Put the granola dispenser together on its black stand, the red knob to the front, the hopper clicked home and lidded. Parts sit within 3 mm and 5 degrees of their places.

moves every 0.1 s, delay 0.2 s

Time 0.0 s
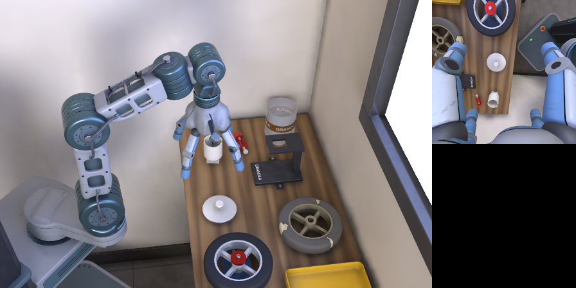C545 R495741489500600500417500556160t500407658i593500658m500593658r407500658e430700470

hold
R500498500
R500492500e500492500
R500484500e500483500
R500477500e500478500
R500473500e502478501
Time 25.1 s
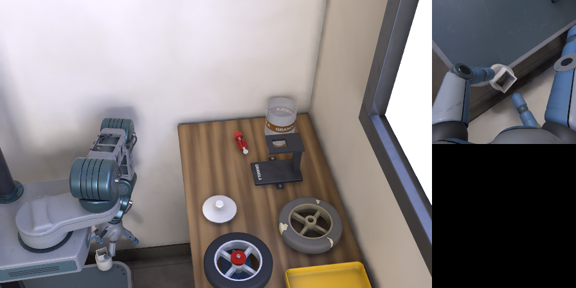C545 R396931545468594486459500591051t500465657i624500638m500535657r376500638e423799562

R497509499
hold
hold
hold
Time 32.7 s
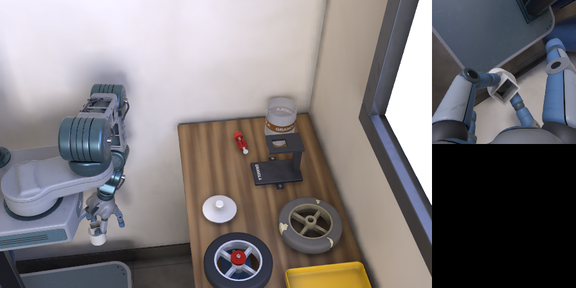C545 R394895544468594486459500591026t500479657i600500655m500523656r402500656e421764563

R504493501
R508486503500500499500
R512478505501499498500
R515472506501498498500
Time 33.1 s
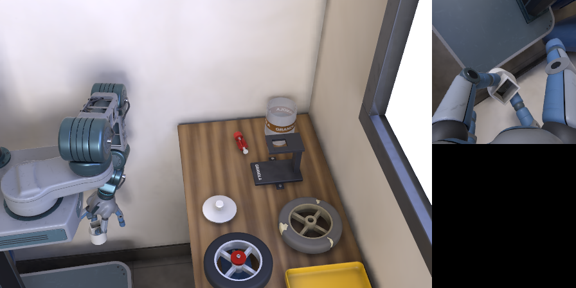C545 R395894544468594486459500591026t500479657i600500655m500523656r402500656e421763563

R520464508501497497500
R524458508501496497500
R525455507502495496500
R526455506502494495500
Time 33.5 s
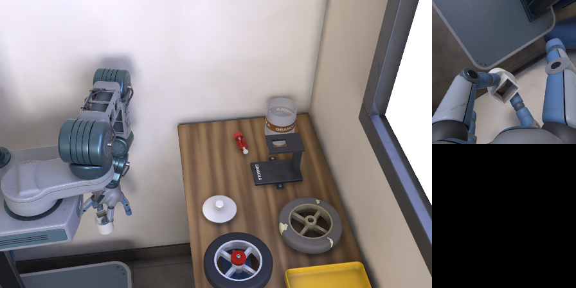C545 R402880547473595487456500590026t500479657i600500655m500523656r402500656e425750563

R527455506502493494500
R528455507503492494500
R527455506504491494500
R526455505504490493500
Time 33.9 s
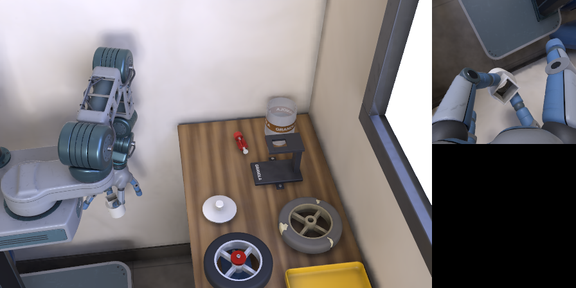C545 R414861550481597488448500586026t500479657i600500655m500523656r402500656e429728558

R524454505504489493500
R522453504504487494500
R519452502504486495500
R517451501504486496500
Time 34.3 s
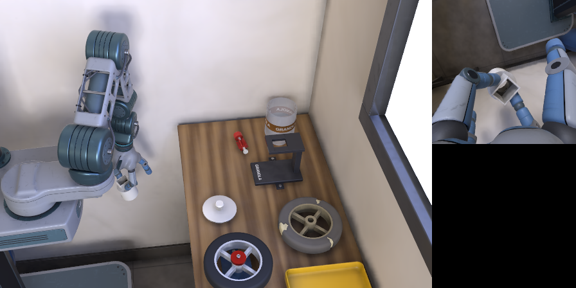C545 R425841552491599493436500577026t500479657i600500655m500523656r402500656e430708547

R514452499503485496500
R513455497503484496500
R512459497504484497500e495477451
R511462497505484497500e495483450
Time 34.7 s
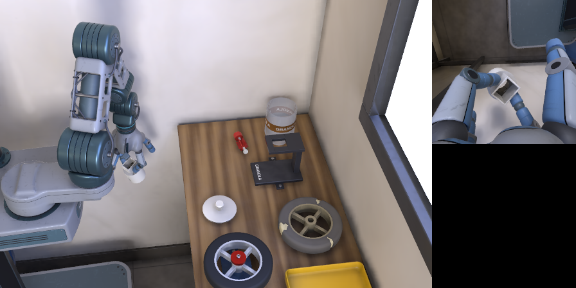C545 R432821552498600498421500561026t500479657i600500655m500523656r402500656e428690530

R510465496506485497500e495486454
R509469497506485497500e495490456
R509472496507486497500e494491458
R509473494508486497500e494492460
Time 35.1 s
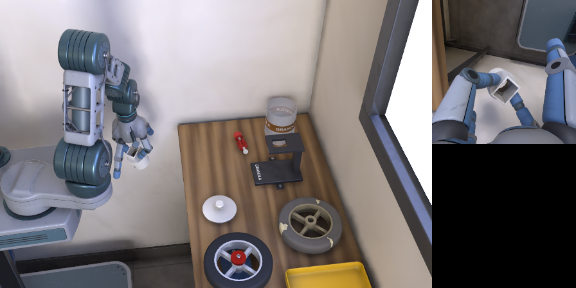C545 R437805551502600506409500541026t500479657i600500655m500523656r402500656e426682509

R510476495508486497500e495493463
R511478495508486498500e496495465
R512481494509486499500e497497469
R513482493510486499500e496497470
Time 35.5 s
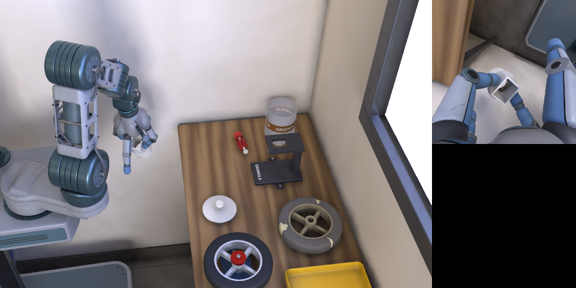C545 R441794549504598518402500521026t500479657i600500655m500523656r402500656e424678491

R514484492510487499500
R514486492509488500500
R513489493508489500500
R511491494507491500500
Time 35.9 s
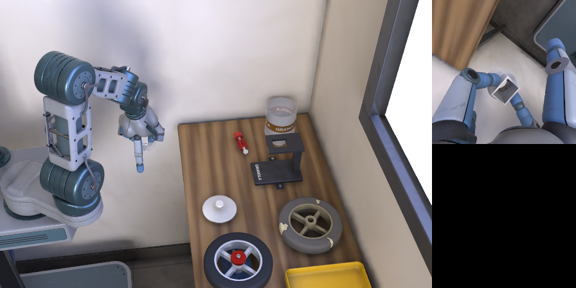C545 R446787546500595532400500501026t500479657i600500655m500523656r402500656e422677479

R508494494506493501500
R506497495504495501500
R504499498
hold
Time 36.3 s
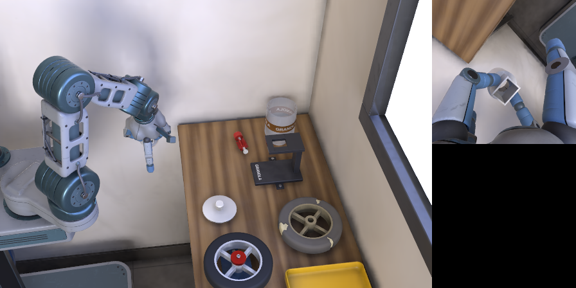C545 R450783544495591541401500488026t500479657i600500655m500523656r402500656e422677474

R500500500500500500500
hold
B501500500
B508500500
B520500500
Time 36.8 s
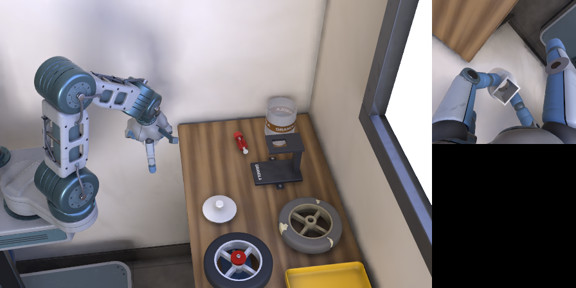C545 R451783544494591542401500487026t500479657i600500655m500523656r402500656e423677473

R502500501 B534500500
B546500500
B554500500
B557500500
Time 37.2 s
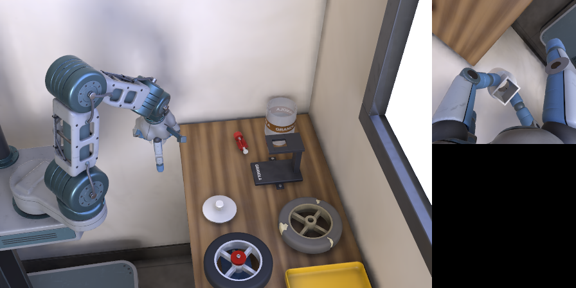C545 R459783545495591542401500487026t500479657i600500655m500523656r402500656e431677475

B557500500
B552500501
B544500501
B533500500
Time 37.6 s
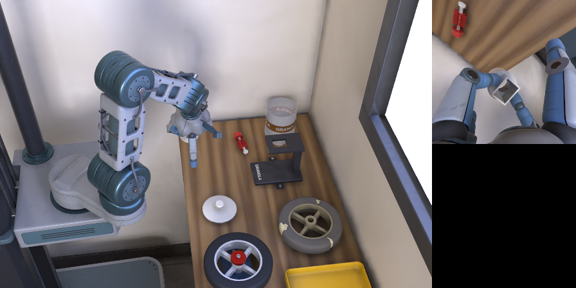C545 R484783550494591542401500487026t500479657i600500655m500523656r402500656e456677479

B519500500
hold
hold
hold
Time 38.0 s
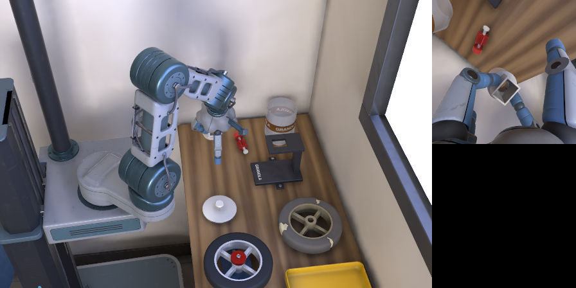C545 R499783552494591542401500486026t500479657i600500655m500523656r402500656e471677482

hold
hold
hold
R501507500t500514493m500476487
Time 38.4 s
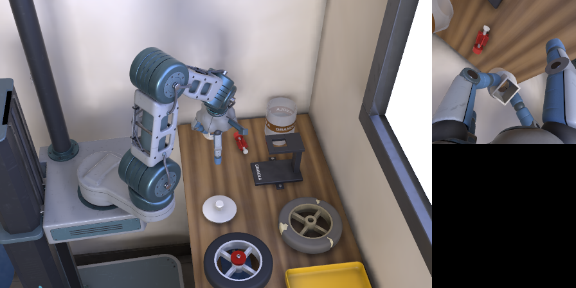C545 R499783552494591542401500486026t500479657i600500655m500523656r402500656e471677482

R502515500t500512495m500479490
R502522500t500510496m500482491
R501525500t500507497m500486493r501500500
R500524500t500506498m500489495
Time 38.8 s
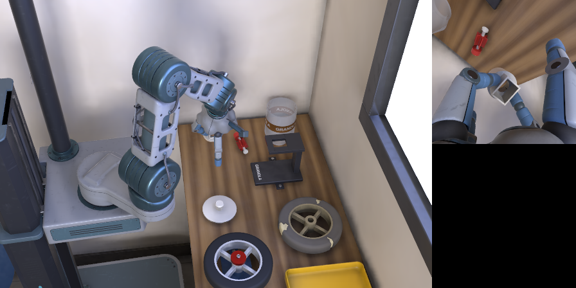C545 R499786552494591542401500486026t500478657i600500655m500523657r402500656e473678484

R500520500m500488495
R500515498t500508497
R500511497499500499500t500507497m500490495
R501507494495500499500t500506497m500491496e500503503
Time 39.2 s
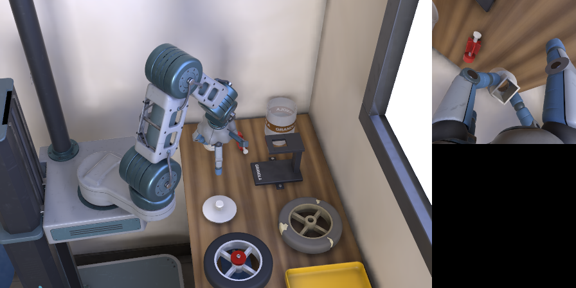C545 R499796552494591542401500486027t500477657i600500655m500523656r404500656e478680490

R501505492491500499500t500503499i501500499m500495498r497500499e496501502
R501506491489501498500i503500498r494500497
R501507491487500498500i505500497m500495498r492500496
R501508492487500498500i505500497r493500496
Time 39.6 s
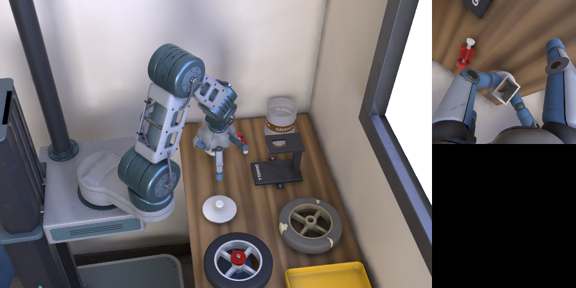C545 R500800550495593536401500486028t500477657i600500655m500524657r403500656e479682492

R501509492487500498500
R500510493488500499500
R500509494489500499500i502500499r498500499
R501508495491500499500i502500499r498500499
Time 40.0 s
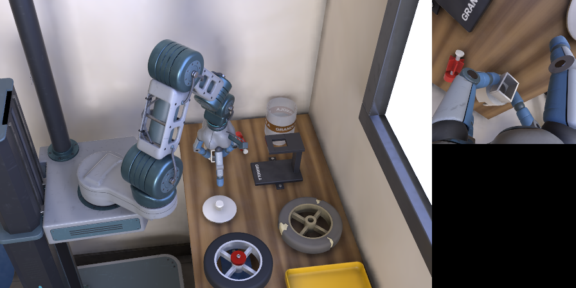C545 R500804546498598518401500487028t500477658i605500652m500524657r395500652e479682497

R500508496492500499500i502500499r498500499
R500507497494500499500
R500506498496500499500
hold
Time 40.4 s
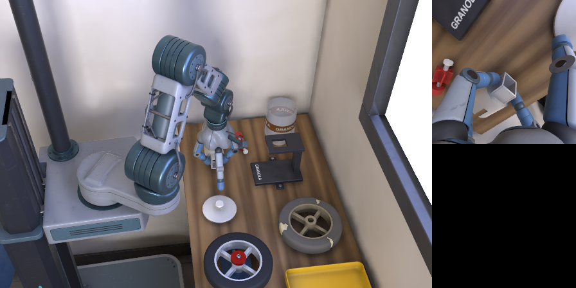C545 R500807543499600504401500487028t500477658i608500651m500524657r393500651e480684504

hold
hold
Rt500502499m500498499
Rt500500499m500499500
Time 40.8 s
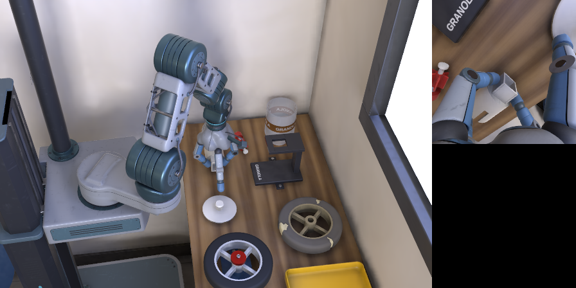C545 R500809542500600500401500487028t500477658i608500650m500524657r392500650e481684506

Rt500498500m500502500
Rt500496500m500504500
Rt500488500i504500497m500511500r495500497
Rt500478500i510500493m500522500r490500493
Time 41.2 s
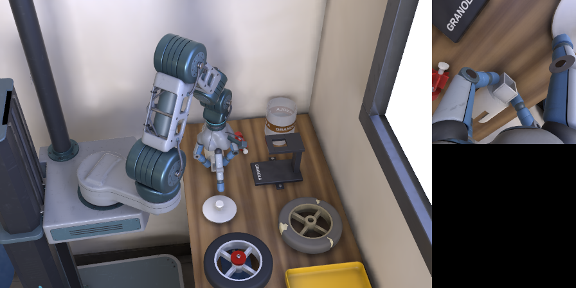C545 R500809542500600501401500487031t500475658i608500650m500526657r392500650e480684506

Ri512500491m500518500r488500491
Ri510500492r490500492
Ri507500494m500504500r493500494
hold
